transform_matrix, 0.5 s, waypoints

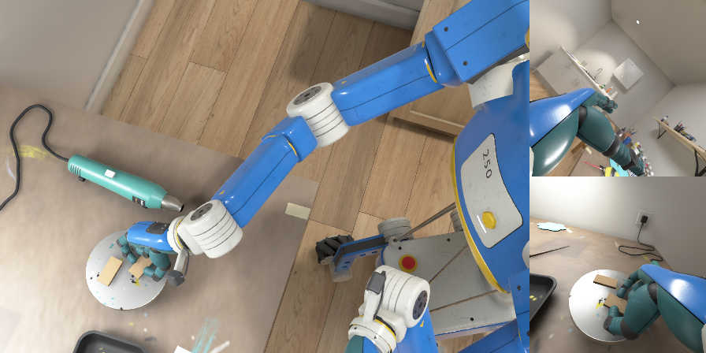R 723 -20 49, 33 31 -89, 68 -73 0, 11, tips 18 29 107, 18 63 108, 6 45 63. L 513 289 353, 98 15 10, 16 -98 -10, 96, tips 15 12 123, 21 -106 124, 4 -106 125. Base. Camera 559 344 1239, -7 -39 -92, -99 17 0
right matrix: 0.652 0.684 0.328 0.723 0.611 -0.730 0.306 -0.020 0.449 0.001 -0.894 0.049; gripper: 0.011; thumb: 0.018 0.029 0.107; index: 0.018 0.063 0.108; middle: 0.006 0.045 0.063
left matrix: -0.086 0.157 0.984 0.513 -0.118 -0.982 0.147 0.289 0.989 -0.103 0.103 0.353; gripper: 0.096; thumb: 0.015 0.012 0.123; index: 0.021 -0.106 0.124; middle: 0.004 -0.106 0.125
base: 0.000 0.000 0.000

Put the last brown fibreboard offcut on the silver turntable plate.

right matrix: 0.651 0.683 0.330 0.723 0.611 -0.730 0.305 -0.021 0.450 0.003 -0.893 0.045; gripper: 0.000; thumb: 0.017 0.032 0.105; index: 0.019 0.057 0.105
left matrix: -0.088 0.158 0.984 0.513 -0.118 -0.982 0.147 0.289 0.989 -0.104 0.105 0.353
